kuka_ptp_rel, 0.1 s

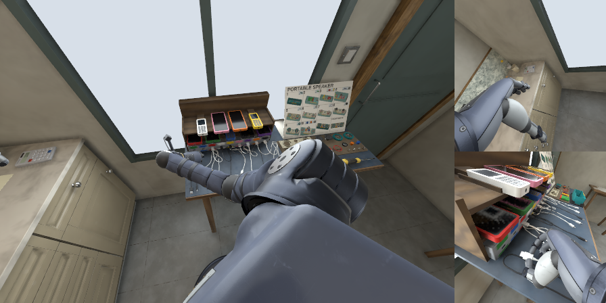R joints 25 10 -18 69 -28 -106 141, 544 -363 21, 33 -29 -90, -60 -80 4, 5, tips 18 33 107, 18 59 108, 6 46 63, -10 43 56, -22 42 51. L joints 84 15 -50 88 45 -108 51, 608 60 454, 0 0 -100, -100 0 0, 96, tips 15 12 123, 21 -106 124, 4 -106 125, -13 -107 122, -28 -104 102. Torso joints 844. Base. Head -53 50. Camera 98 -61 691, 39 -51 -76, -79 -61 0

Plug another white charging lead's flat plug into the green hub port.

R: PTP_REL {A1 1.34, A2 -0.51, A3 0.71, A4 -2.47, A5 -0.09, A6 0.01, A7 1.34}
R: GRIP(0.0)
R: SET_thumb({thumb_x -0.5, thumb_y -2.0, thumb_z 1.5})
R: SET_index({index_x -0.6, index_y 2.0, index_z 1.5})
